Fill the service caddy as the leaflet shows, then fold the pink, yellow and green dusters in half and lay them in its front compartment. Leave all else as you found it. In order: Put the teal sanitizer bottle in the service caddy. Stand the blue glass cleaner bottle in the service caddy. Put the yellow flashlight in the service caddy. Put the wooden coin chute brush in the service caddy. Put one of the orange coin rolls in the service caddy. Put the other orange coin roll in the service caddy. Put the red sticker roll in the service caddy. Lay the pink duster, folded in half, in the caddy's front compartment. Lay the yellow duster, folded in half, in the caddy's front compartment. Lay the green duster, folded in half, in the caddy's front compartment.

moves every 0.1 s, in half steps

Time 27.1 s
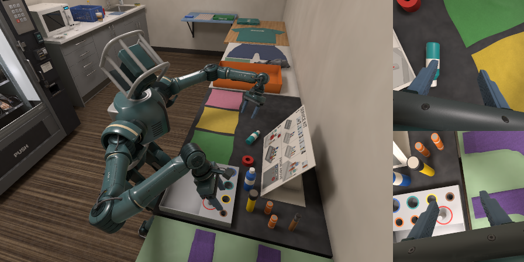C540 R517664351542591492479501402068e431647330 L570682498469590470437504577066e520638548

R488498446497504500500 L518518476504472505500
R487500448 L523528472502478504500
R490500450500502500500 L529540472500486503500
R491498456 L530546473
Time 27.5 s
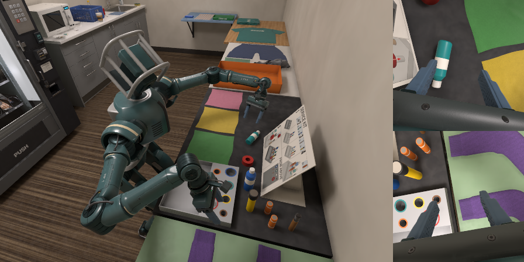C540 R515664340541591491478500403068e426648329 L575688492471590467425500566069e522640542

R492498464500502500500 L528548476
R493500472 L523540482
R496500479 L517528488
R498500486 L512518491
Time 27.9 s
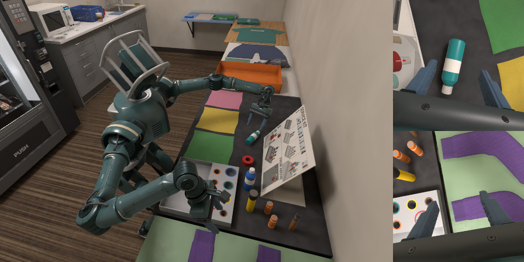C540 R513664333541591490477500403068e423648329 L580696488471590466425500566069e525645533

R498500493
L501504498
L500500500
hold
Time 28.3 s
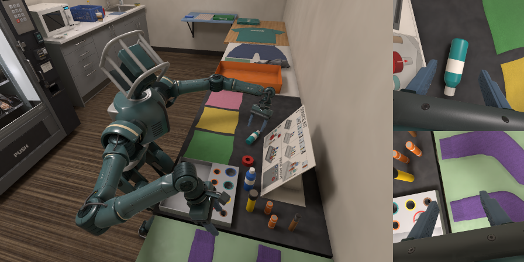C540 R513664332541591490477500403068e423648329 L580698487471590467425500566069e525646531

L500500500
L500506500
L500512500500500500497
L503518500
L504524498
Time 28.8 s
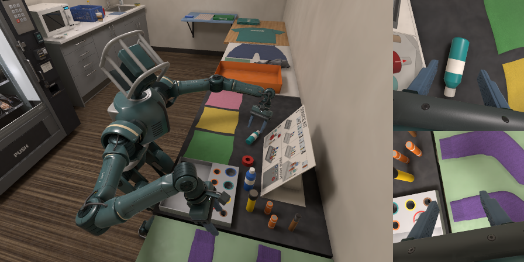C540 R513664332541591490477500403068e423648329 L581700487471590467424500566066e526647531

L502532497501502498500
L500540497
L501540498
L500538500500500500497
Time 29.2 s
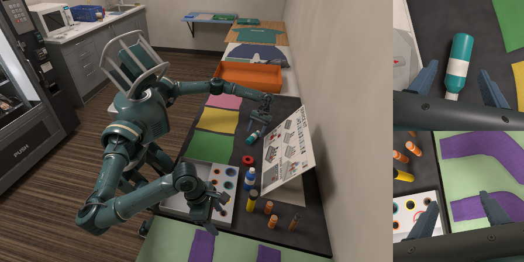C540 R513664332541591490477500403068e423648329 L581708487471590467425500566066e526651529

L500534500
L500528500
L500520500
L500512500
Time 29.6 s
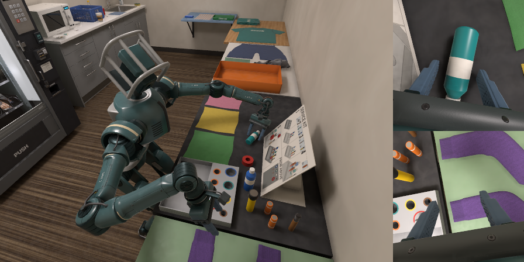C540 R513664332541591490477500403068e423648329 L581714487471590467425500566063e526654528

L500506500
hold
hold
L500500500500500500494
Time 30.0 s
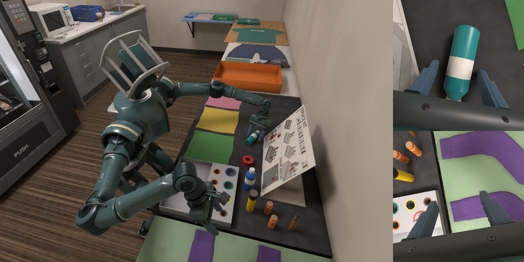C540 R513664332541591490477500403068e423648329 L581715487471590467425500566063e526655528

hold
L500500500500500500494
L500500500500500500494
L500500500500500500494
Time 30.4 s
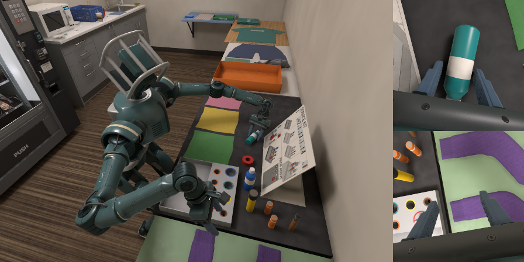C540 R513664332541591490477500403068e423648329 L581715487471590467425500566049e526655528

L500500500500500500494
L500500500500500500494
L500500500500500500494
L500500500500500500494
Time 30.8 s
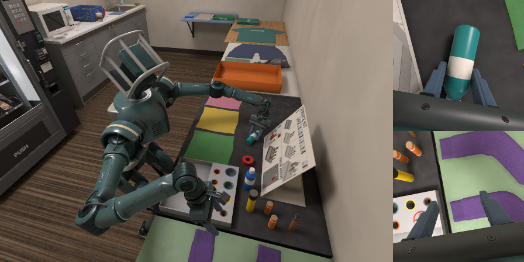C540 R513664332541591490477500403068e423648329 L581715487471590467425500566037e526655528

L500500500500500500494
hold
L500500500500500500494
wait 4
L497492500
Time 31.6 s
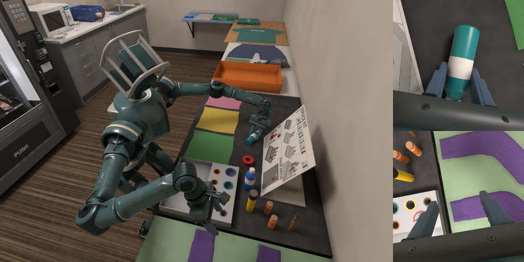C540 R513664332541591490477500403068e423648329 L581715487471590467425500566035e526655528

L496484502
L498474503
L495466504
L492458504499500502500
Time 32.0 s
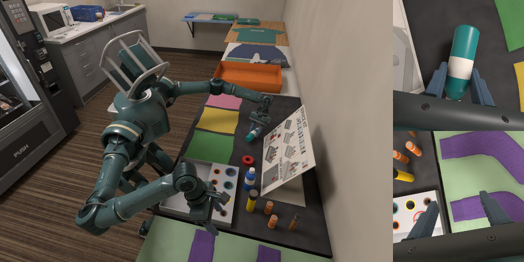C540 R513664332541591490477500403068e423648329 L580710487472590467425500566035e525652531

Re500502500 L489454504e496468519
L488448503501502498500
R500500500 L484446498502506494500
L483460492502510487500
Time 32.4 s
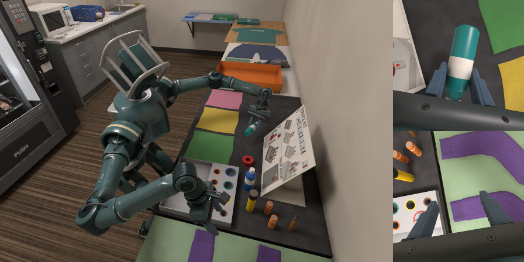C540 R513664332541591490477500403068e423648329 L577698488474591469427502569035e524644537

L484478485502512481500
L483488480501514478500
L482488477501516478500
L484488478502516477500
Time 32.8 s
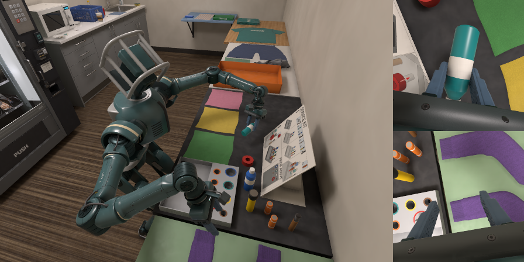C540 R513664332541591490477500403068e423648329 L573695483486595472437513576035e522640544

L483490480504514478500
L484490478503514480500
L484490478501514478500
L484488478502514477500
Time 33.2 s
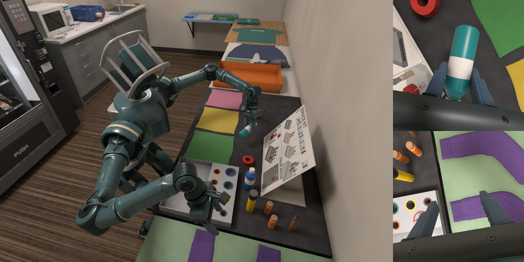C540 R513664332541591490477500403068e423648329 L570693479498597475447520582035e519636548

L483488480504514478500
L484488478504516478500
L482490477503516480500
L482488477501514478500
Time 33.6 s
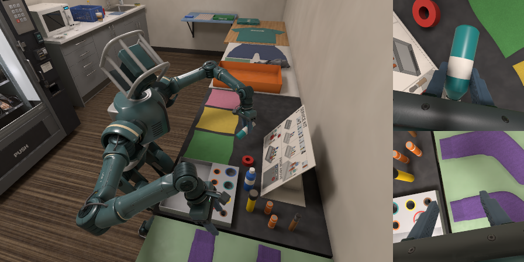C540 R513664332541591490477500403068e423648329 L566690474513596477462526589035e518634550

L484486478502514477500
L484486478504516478500
L484488475503516480500
L484488475502514477500
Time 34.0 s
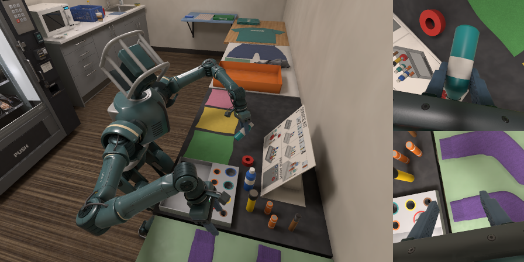C540 R513664332541591490477500403068e423648329 L562688468527593476478530593035e517631550

L482486477502514477500
L482486477504516478500
L484488475504516478500
L484488475504514478500e498482493
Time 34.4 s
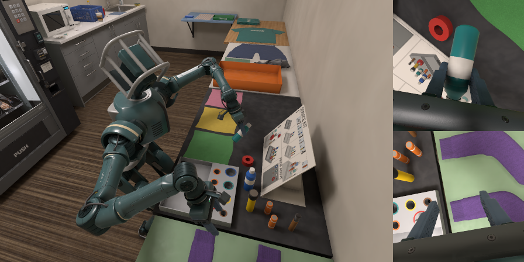C540 R513664332541591490477500403068e423648329 L558685463541588475494530595035e517629550

Re496492502 L484486478503514480500
L490490487501508488500
hold
L500502500500500500500
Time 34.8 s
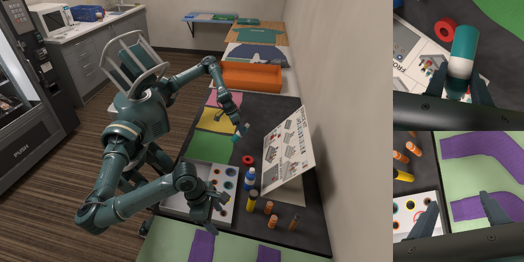C540 R513664332541591490477500403068e423647329 L556683461546585474501529596035e516626549

hold
L498498499500502497500
L493494490500506490500
L487488480503512482500
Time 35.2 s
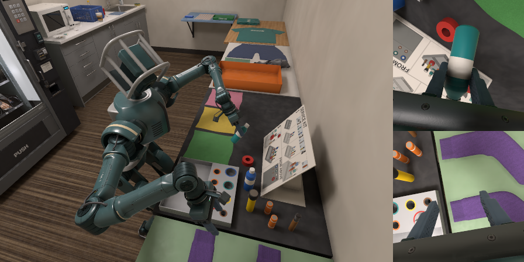C540 R513664332541591490477500403068e423647329 L555682459549582472505529596035e516626549

L481486476504514478500
L481484476502514477500
L484484475502516477500
L484484475504516478500
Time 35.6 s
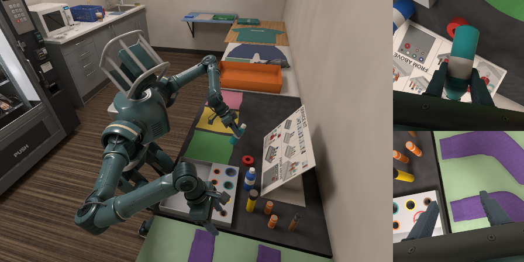C540 R513664332541591490477500403068e423647329 L551679454560574468521524595035e517624546

L481486476504514478500
L481486476502514477500
L482486474502516477500e502488484
L482486474504516478500
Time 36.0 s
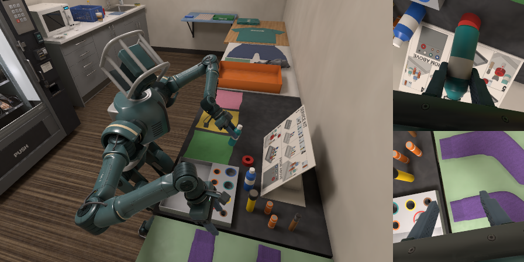C540 R513664332541591490477500403068e423647329 L547676448568563462536517592035e517622542

L481484476504514478500
L481484476501514478500
L481484476502516477500
L479486474504516478500
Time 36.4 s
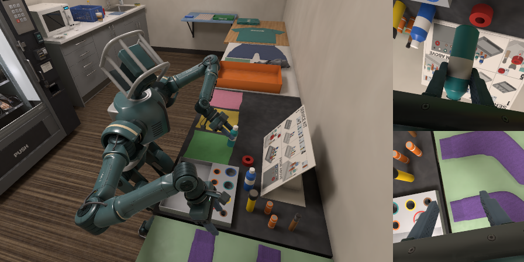C540 R513664332541591490477500403068e423647329 L543673443573552455548508587035e518621538

L480488470504514478500
L479492464503514480500e506494462
L476500455501508488500e508494446
L476506445e511498431
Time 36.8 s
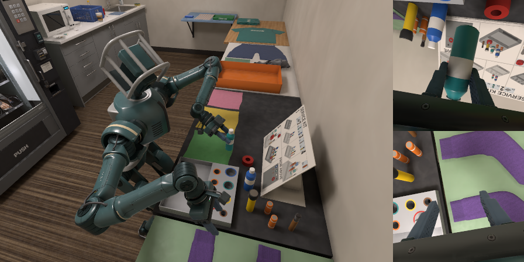C540 R513664332541591490477500403068e423647329 L538672434575544450555500583035e520620529

L476512439e510504423
L474514438e506508422
L474514438e502510424
L475514436e499512424
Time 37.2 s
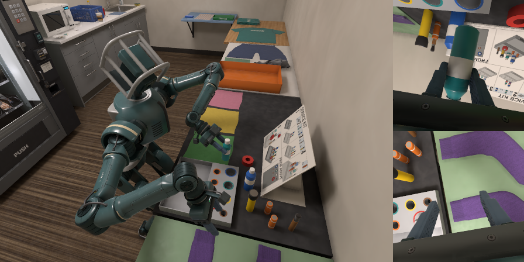C540 R513664332541591490477500403068e423647329 L532675420575544451555500584035e521621512

L476514439498502499500e495512429
L476516442
L481518448
L485522456
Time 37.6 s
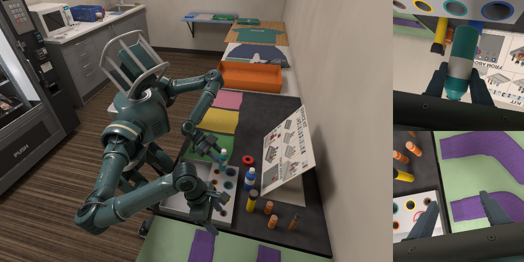C540 R513664332541591490477500403068e423647329 L527679408575544450555501583035e520625498

L490524467
L494522475
L495518484
L496514489
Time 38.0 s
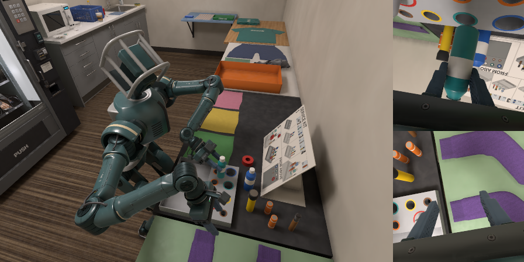C540 R513664332541591490477500403068e423647329 L525683403575544450555501583035e519629491

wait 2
L500500500
hold
L501500498
L506502495501500498500
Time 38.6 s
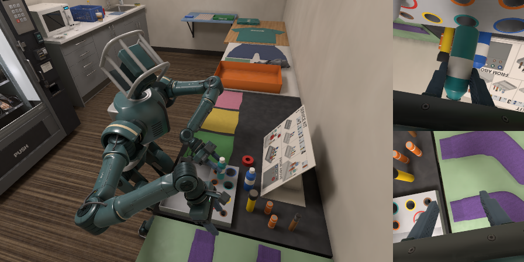C540 R513664332541591490477500403068e423647329 L526684403575544450556501583035e519630490

L512504491e496498492
L518506486e498500493
L525508484e499506494
L526510482
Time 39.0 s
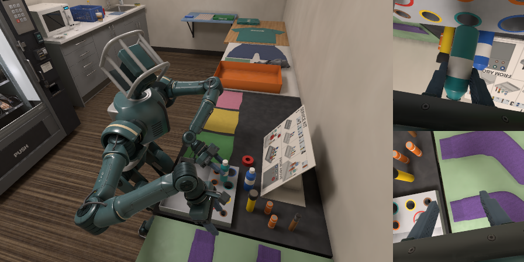C540 R513664332541591490477500403068e423647329 L529686400575543450555500583035e519630489

L524508481498500499500
L521506486
L514506491
L506508495
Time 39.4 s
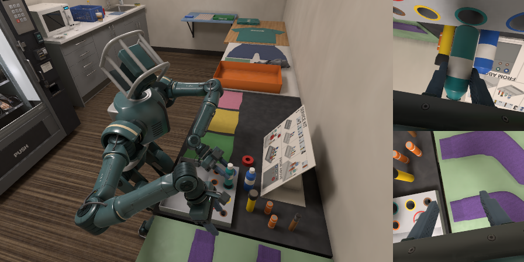C540 R513664332541591490477500403068e423647329 L534687396575543450555500583035e519633488

L501512498
L500512500
L500510500
L500510500
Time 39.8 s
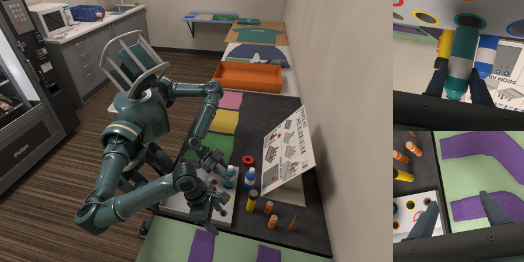C540 R513664332541591490477500403068e423647329 L534690396575543450555500583035e519635487

L499510502
L499510502
L500510500
L500510500
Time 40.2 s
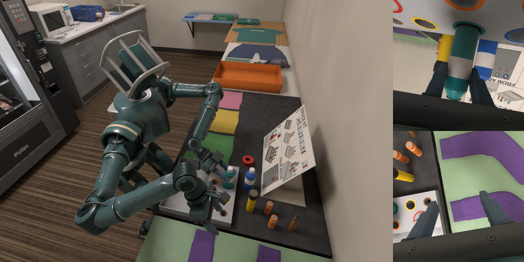C540 R513664332541591490477500403068e423647329 L534692396575543450555500583035e519636487

L500510500
L500512500
L500510500
L500506500
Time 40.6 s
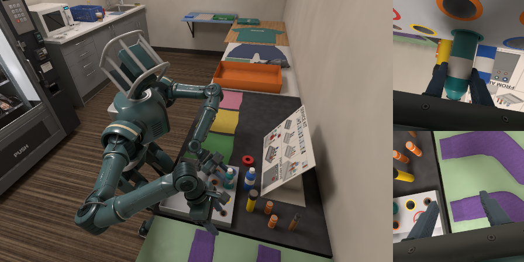C540 R513664332541591490477500403068e423647329 L534694396575543450555500583035e519638486

hold
hold
hold
L498504499e498498496
L497510500e496498492
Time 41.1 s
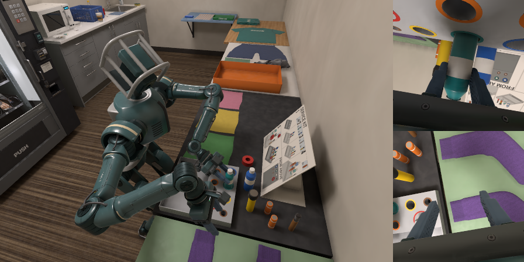C540 R513664332541591490477500403068e423647329 L534695396575543450555500583035e519638486

L499514502e498504493
L500514500e501512498
L500512500e501512498
L500508500e500506497
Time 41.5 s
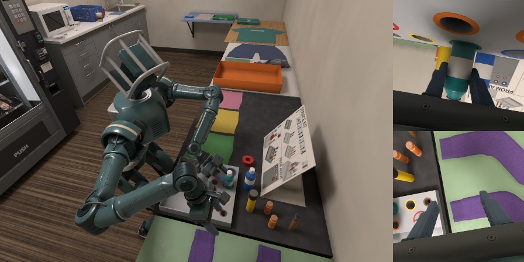C540 R513664332541591490477500403068e423647329 L534698396575543450555500583035e519640485

L500506500
L500508500
hold
hold
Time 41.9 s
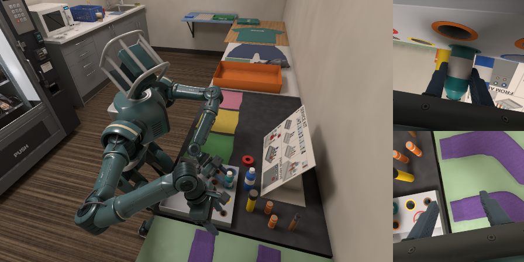C540 R513664332541591490477500403068e423647329 L534699396575543450555500583035e519640485

L500502500500500500525
hold
hold
hold
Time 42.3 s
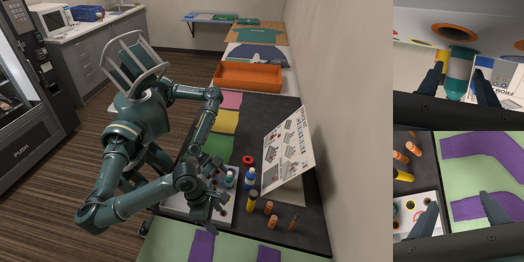C540 R513664332541591490477500403068e423647329 L534700396575543450555500583054e519640485

hold
hold
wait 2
L494494505
L488488509
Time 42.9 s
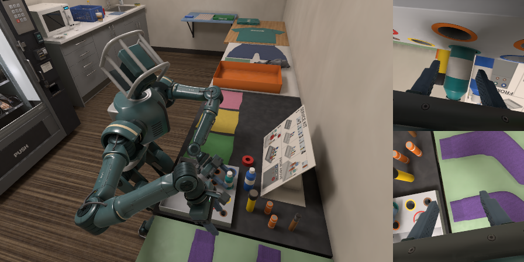C540 R513664332541591490477500403068e423647329 L533699396575543450555500583060e519640485

L480482513
L475478516
L470472520
L468464526
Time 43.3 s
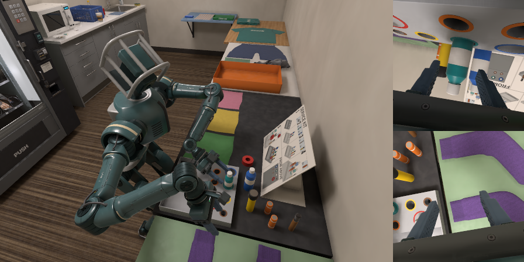C540 R513664332541591490477500403068e423647329 L528694400575543450556500583060e519637487

L472454534e498460519
L476444539
L480440543
L484442548503500500500
